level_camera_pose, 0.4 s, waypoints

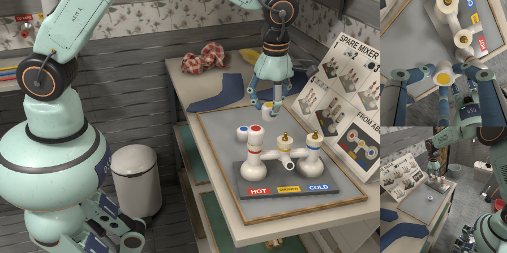R 183 453 772, -1 100 1, -83 0 -56, 36, tips 0 -25 146, 22 13 146, -23 14 146. Base. Camera 645, -3 54 84, 100 6 0
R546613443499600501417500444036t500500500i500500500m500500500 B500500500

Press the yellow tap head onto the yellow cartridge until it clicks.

R553610428500600501415500447021t500509497i488493495m512493495
